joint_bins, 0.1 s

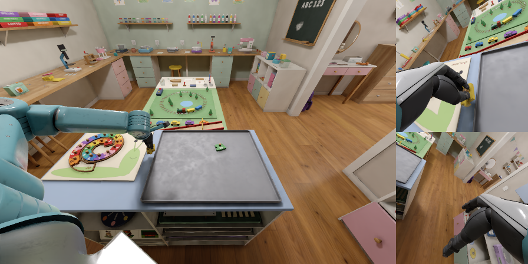R joints 88 122 -43 121 111 -78 8, 311 -480 352, 0 0 -100, 100 0 0, 96, tips 15 -12 123, 21 106 124, 4 106 125. L joints 105 81 -113 123 47 -85 121, 440 447 75, 6 -8 -100, -36 -93 5, 4, tips 15 -37 124, 24 -56 126, 6 -55 125. Torso joints 226. Base. Head 29 41. Camera 176 42 528, 66 37 -65, 49 -87 0

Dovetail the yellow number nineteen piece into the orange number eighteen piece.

128 128 128 128 128 128 128 255 128 128 128 128 128 128 128 128 128 126 143 130 130 128 127 130 0 128 128 128 128 128 128 128 128 128 128 128 128 128 128 128
